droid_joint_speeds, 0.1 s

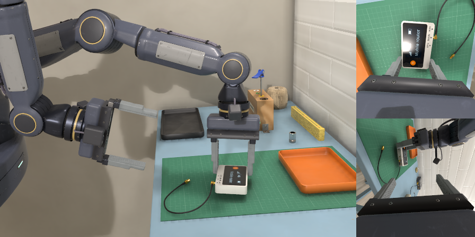R joints -44 55 -11 132 -139 73 81, 478 -48 963, 95 -3 -30, 30 -1 95, 102. L joints -15 83 -8 28 -4 75 92, 660 22 853, -6 -11 -99, -97 23 3, 65. Torso joints 541. Camera 542 -781 1238, 1 95 -31, 100 -3 -7

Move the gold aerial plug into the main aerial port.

[0.01, -0.03, -0.01, 0.00, -0.01, -0.02, -0.02, 0.00, 0.04, 0.22, 0.01, -0.30, 0.00, 0.08, -0.08, 0.52, 0.000]
